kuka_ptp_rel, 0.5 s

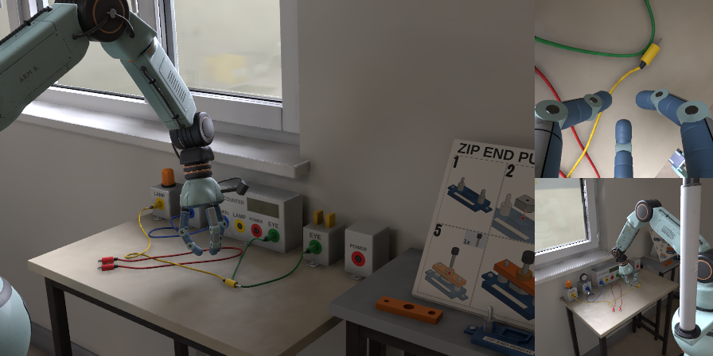R joints -5 48 91 157 -45 11, 499 -23 65, -12 -28 -95, -97 -17 17, 29, tips 0 -22 147, 20 11 147, -19 11 147. Torso joints 286. Base. Camera -389 -1087 653, 68 67 -30, 70 -72 -3

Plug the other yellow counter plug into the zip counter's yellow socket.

PTP_REL {A1 4.82, A2 2.96, A3 -2.83, A4 1.53, A5 -2.70, A6 5.06}
GRIP(28.5)
